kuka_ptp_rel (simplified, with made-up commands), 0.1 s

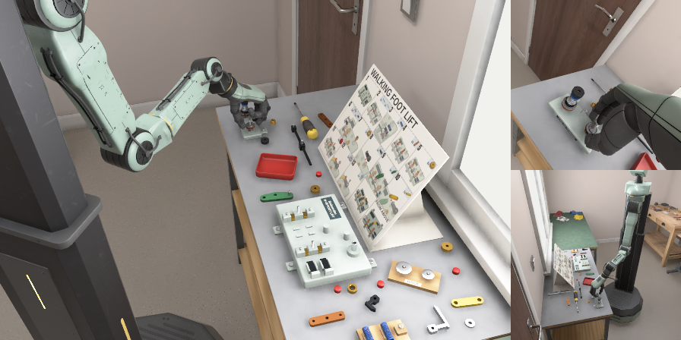R joints 7 8 93 -21 -68 34, 623 -120 49, 2 -2 -100, 78 -63 3, 30, tips 20 32 149, 31 81 150, 8 81 150, -14 49 79. Torso joints 735. Base. Camera -578 -664 965, 70 31 -65, 37 -93 -5

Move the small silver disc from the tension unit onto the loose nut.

PTP_REL {A1 0.06, A2 0.06, A3 -0.32, A4 -0.01, A5 0.25, A6 0.03}
GRIP(26.3)
SET_thumb({thumb_x 0.1, thumb_y -4.3, thumb_z 1.0})
SET_index({index_x 1.0, index_y 0.6, index_z 1.0})
SET_middle({middle_x 0.0, middle_y 0.1, middle_z 1.0})
SET_ring({ring_x 0.0, ring_y 0.0, ring_z 4.0})
